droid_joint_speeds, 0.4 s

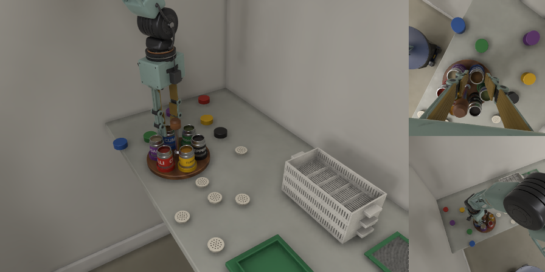R joints -22 46 102 0 32 89, 757 294 101, 0 0 -100, 92 39 0, 52. Torso joints 166. Camera 406 -578 694, 40 72 -57, 86 -50 -3

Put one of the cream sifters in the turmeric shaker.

[0.00, -0.06, -0.01, 0.00, 0.07, 0.00, 0.72, 0.000]
